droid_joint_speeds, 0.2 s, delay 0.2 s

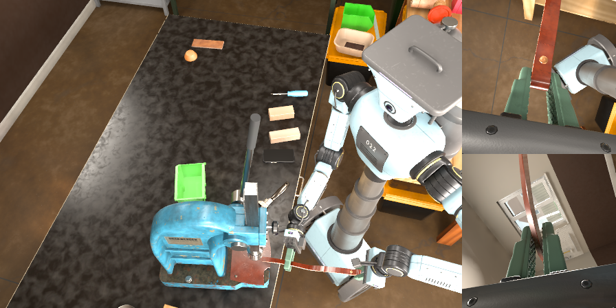R joints 12 -12 -28 78 -110 16 31, 516 137 128, 71 70 0, -18 18 -97, 10. L joints 130 79 -137 134 -93 61 -173, 344 292 218, 21 -23 -95, -71 -70 1, 19. Torso joints 518. Camera 797 441 1537, -20 -50 -84, -87 48 -8

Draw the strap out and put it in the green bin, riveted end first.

[-0.09, -0.02, -0.13, 0.20, 0.24, -0.41, -0.33, 1.00, 0.00, 0.01, 0.00, -0.02, 0.05, 0.00, -0.04, 0.59, 0.000]
